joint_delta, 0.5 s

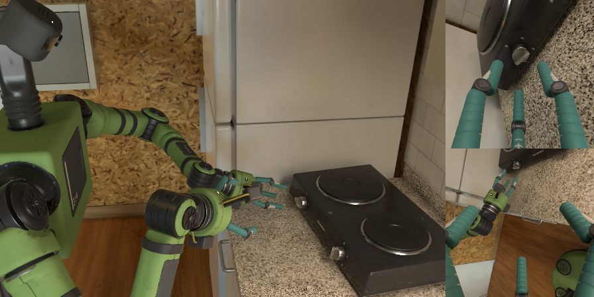R joints 28 31 -6 139 -112 87 25, 439 -85 232, 50 71 -49, 63 -69 -35, 102. L joints 57 50 -84 115 -6 -71 -120, 598 212 74, 92 11 -38, -10 -87 -48, 50. Torso joints 749. Camera 352 -833 730, 8 90 -43, 100 -10 -1

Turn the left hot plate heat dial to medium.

R500500500501500501501500 L540536526612646419443500
